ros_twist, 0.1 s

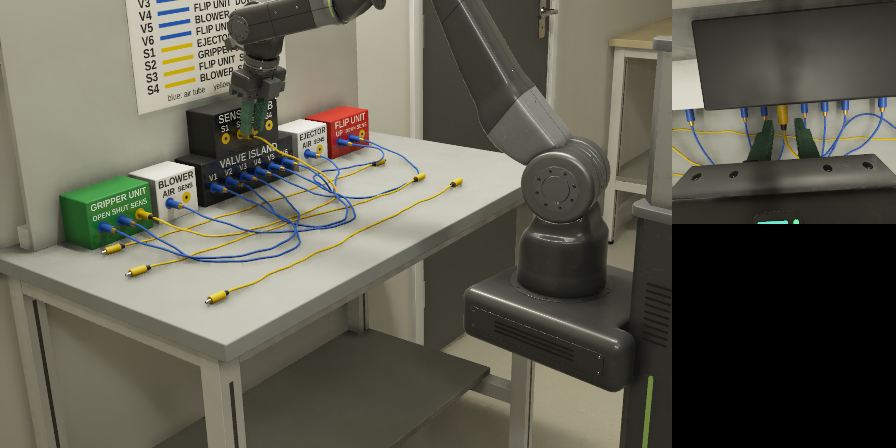R 703 138 146, 26 4 -97, 15 -99 0, 26. Base. Camera -733 1213 589, 70 -63 -35, -68 -73 -4

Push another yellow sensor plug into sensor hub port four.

twist: {linear: {x: -0.164, y: -0.089, z: 0.099}, angular: {x: 0.03, y: -0.09, z: -0.35}}
gripper: {position: 0.026}
cmd_vel: {linear: {x: 0.000, y: 0.000}, angular: {z: 0.00}}
